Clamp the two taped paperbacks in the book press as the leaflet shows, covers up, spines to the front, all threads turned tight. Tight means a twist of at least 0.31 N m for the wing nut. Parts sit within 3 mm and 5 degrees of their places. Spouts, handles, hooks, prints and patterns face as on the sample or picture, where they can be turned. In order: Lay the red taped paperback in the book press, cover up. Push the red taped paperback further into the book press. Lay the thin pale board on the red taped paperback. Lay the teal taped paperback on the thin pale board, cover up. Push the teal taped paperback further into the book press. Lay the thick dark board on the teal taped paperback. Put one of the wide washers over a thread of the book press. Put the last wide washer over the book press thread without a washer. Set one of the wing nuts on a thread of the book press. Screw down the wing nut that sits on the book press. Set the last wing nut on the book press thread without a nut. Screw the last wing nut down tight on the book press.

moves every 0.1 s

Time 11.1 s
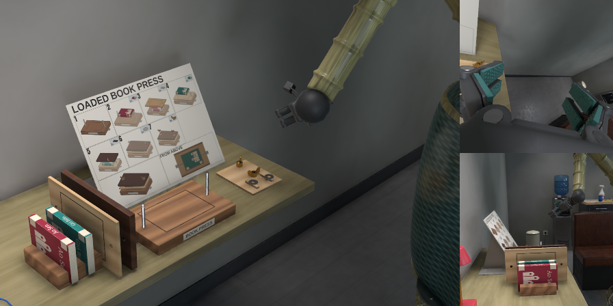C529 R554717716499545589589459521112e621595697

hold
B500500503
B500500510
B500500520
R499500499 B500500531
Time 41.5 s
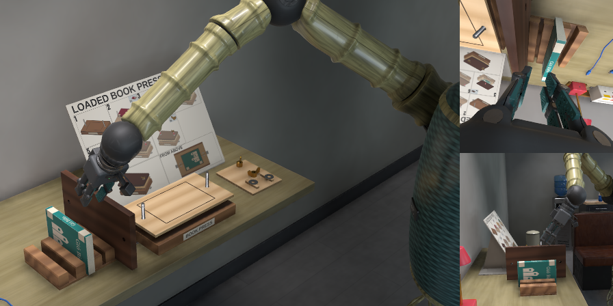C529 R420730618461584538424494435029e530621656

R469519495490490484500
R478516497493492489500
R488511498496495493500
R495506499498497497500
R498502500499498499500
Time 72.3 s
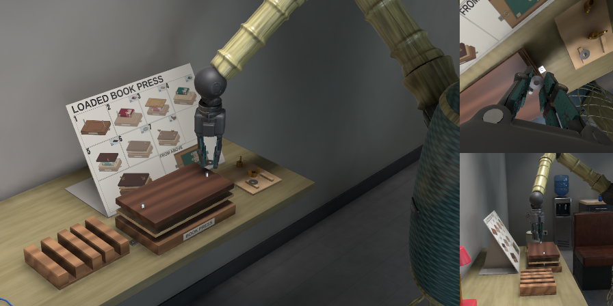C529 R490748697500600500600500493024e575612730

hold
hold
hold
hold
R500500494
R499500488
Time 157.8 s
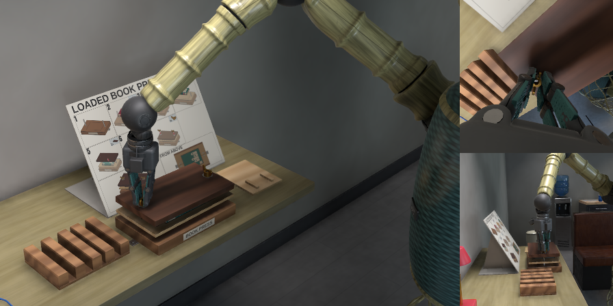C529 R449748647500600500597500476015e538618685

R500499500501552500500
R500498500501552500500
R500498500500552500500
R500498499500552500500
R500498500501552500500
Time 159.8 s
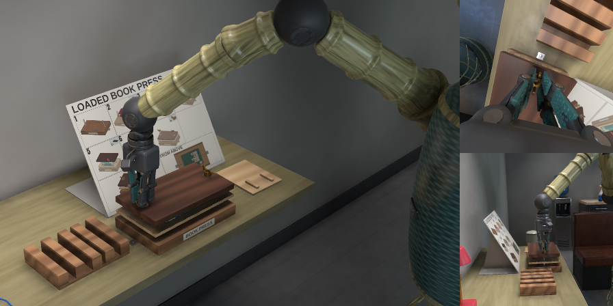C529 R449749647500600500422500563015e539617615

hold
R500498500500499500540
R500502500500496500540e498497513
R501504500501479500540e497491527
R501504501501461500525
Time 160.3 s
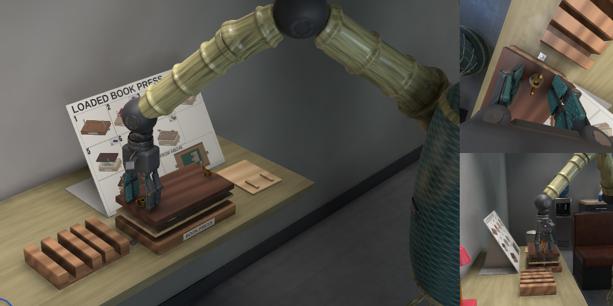C529 R449750647499600500410499545061e538615620

R500501500500452500500
R501500499500448499500
R501500500500446499500
R501501500500446500500
R500500500500446500500
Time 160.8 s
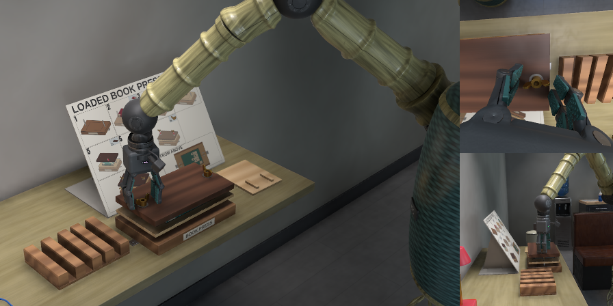C529 R449750647500600500415500447061e538611640

R500499500500446500500
R500500500500446500500
R501501500500446499500
R501500500500445499500
R500500499500445500500e499507541
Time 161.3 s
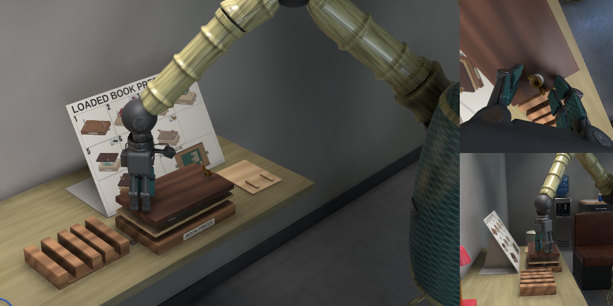C529 R449750647500600500504500400061e537611660

R500500499500446500500
R501500500500447499500
R500500500500446500500
R500500500500446500500
R501500500500446500500
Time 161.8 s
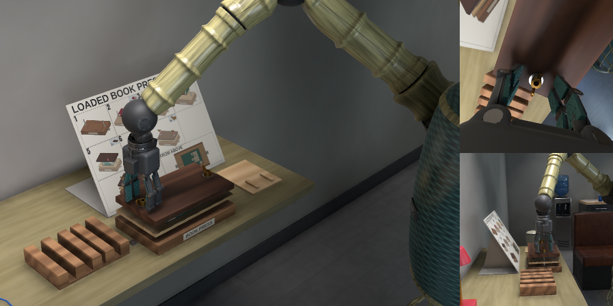C529 R449750647500600501583501444061e537617680

R500500499500446499500
R500500499500446499500
R500500500500446500500e499519533
R501500500499446500500
R500500500499446500500
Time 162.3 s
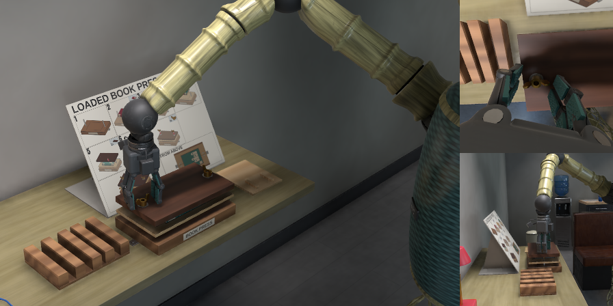C529 R449750647500600500590500544061e537627697

R500501500500446500500
R500500499500446500500
R501500499500446500500e499520520
R501500500500446500500
R500500500500446499500
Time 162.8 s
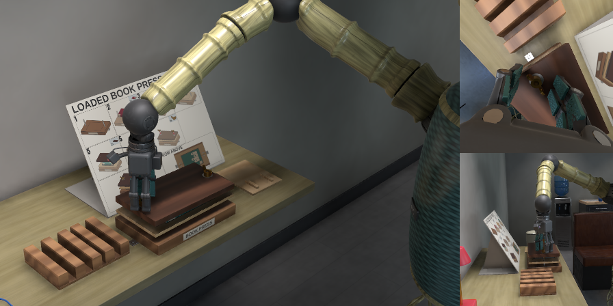C529 R449750647499600500508500600061e537637709

R500499498500447500500e499520516
R501500499500462500500e500520517
R501500500500484500500
R500500500
R500500498500500500460
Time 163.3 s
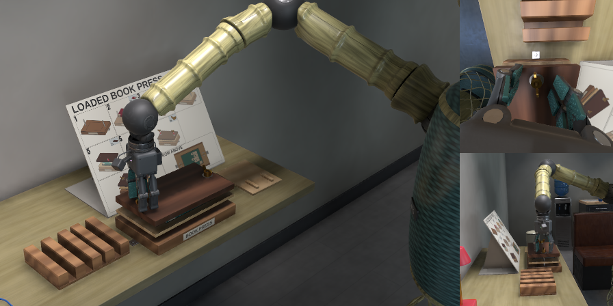C529 R449750647499600500454500589061e537644714

R500499499500500500460
R500499500500500500460
R500500500500501500465
hold
hold
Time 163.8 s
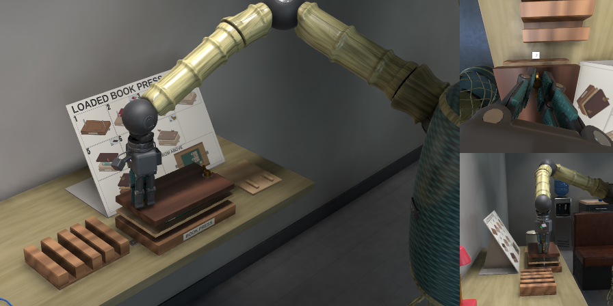C529 R449750647500600500454500589016e537644714

hold
hold
R501500499500522500500
R501500499500544500500e500488491
R501500499500551500500
R501500499500552500500
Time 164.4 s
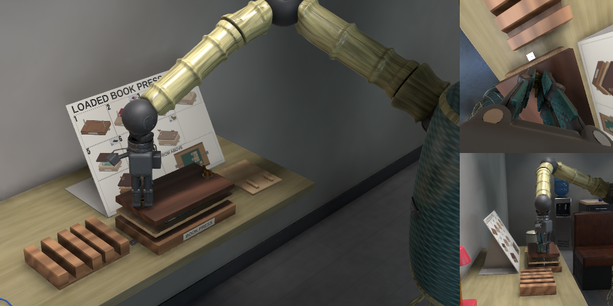C529 R449750647500600500505500600015e537639711

R501500499500553500500e501484485
R501500499500555500500
R501500500500555500500
R501500500500555500500e501481480
R501499499501555500500
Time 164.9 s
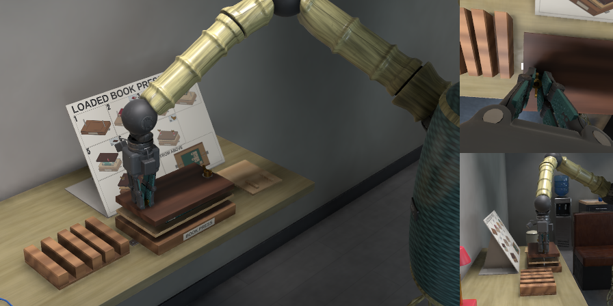C529 R449750647500600500588500547015e537630701

R501499499501555500500e501482476
R501499499500554500500
R501499500500554500500
R501499500501555500500
R501499499501555500500
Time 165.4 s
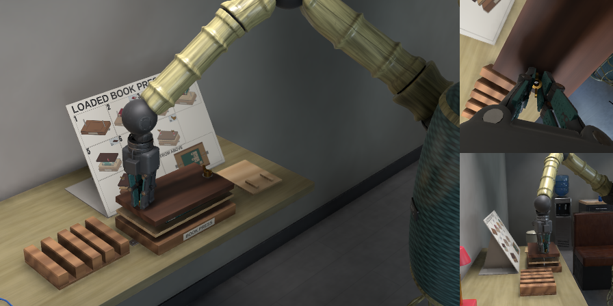C529 R449750647500600500585500447015e537620686

R501499499501554500500e501485468
R501499500501555500500
R501499500500555500500
R501498500500554500500
R500498500500554500500
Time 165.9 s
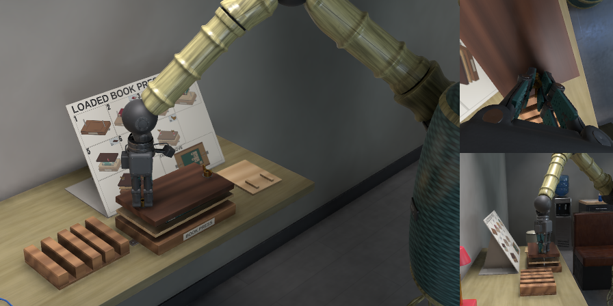C529 R449751647500600500507500400015e537613668

R500498500500555500500
R500498499500555500500
R500498500500554500500
R500498500500554500500e502499463
R500498500501554500500
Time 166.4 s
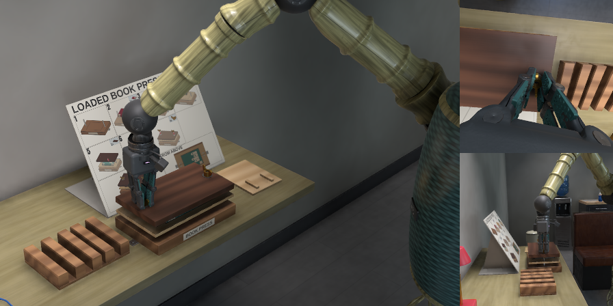C529 R449751647500600499412499453015e537611647

R500498500501555500500
R500497500500555500500
R500497500500554500500e502506464
R500497500500552500500
R500497500500535500500
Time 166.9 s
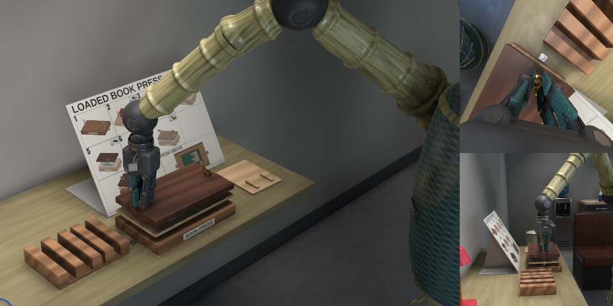C529 R449751647500600500415500553015e538614626

R500497500500514500500
hold
hold
hold
R500499500500500500500
hold
hold
hold
R500500500
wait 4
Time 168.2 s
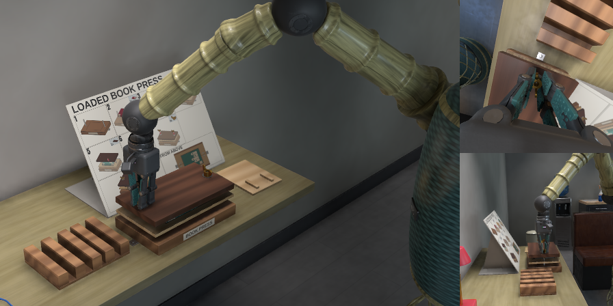C529 R449751647500600500422500563015e538615624

R500499500500500500540
R500498500500499500540
R500497499500499500540
R501498499500500500525
hold
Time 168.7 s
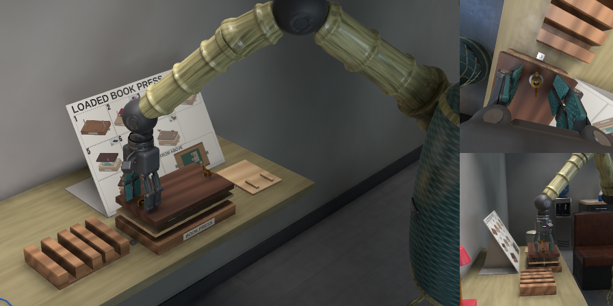C529 R449750647499600500422500563061e538615624

hold
R500500500500487500500
R500500500500465500500
R500500500500451500500
R501500501500446500500
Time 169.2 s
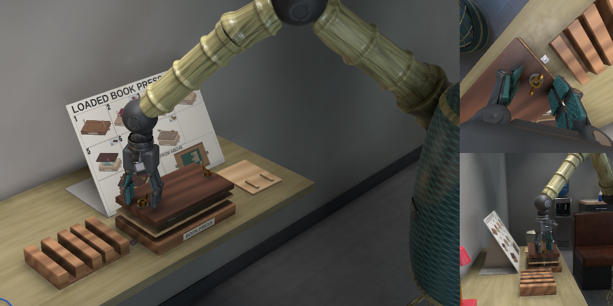C529 R449750647500600500402500522061e538612632

R501500500500445500500
R500500499500446500500
R500500499501446500500
R500500500500446500500
R500500500500446499500e498503542
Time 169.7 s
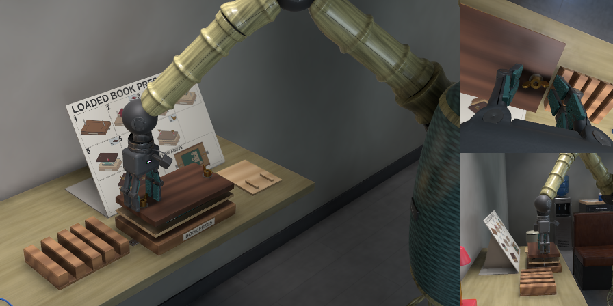C529 R449750647500600500433500426061e538611652

R500500500500446499500
R500501500500446500500
R501501499500446500500
R501500499500446500500
R500499500500446500500
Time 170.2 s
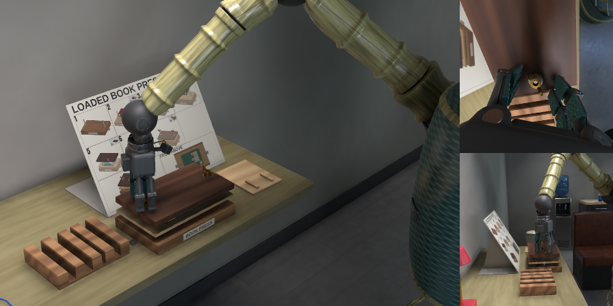C529 R449750647500600500540500408061e537615673

R500500501500446500500
R501500500500446499500e499516537
R501500499500446499500
R500500500500446500500
R500501499500446500500
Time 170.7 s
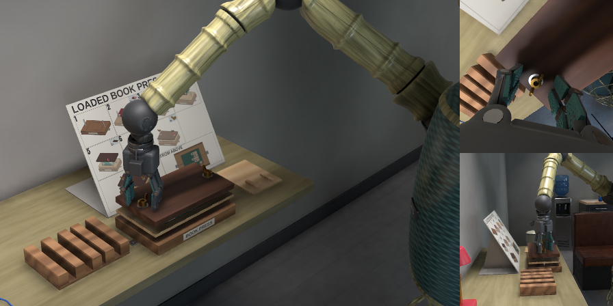C529 R449750647500600501599500489061e537623691

R500500499500446500500
R500500500499446500500e499520528
R501501500500446499500
R500500500500446500500
R500500499500446500500e500520521
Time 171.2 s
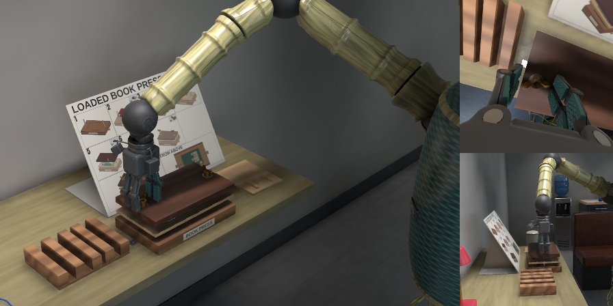C529 R449750647499600500559500581061e537633704

R501499499500447500500
R501500500500448499500
R500500499500448500500e499517515
R500501499500448500500e499522517
R500500499500457500500e499527519
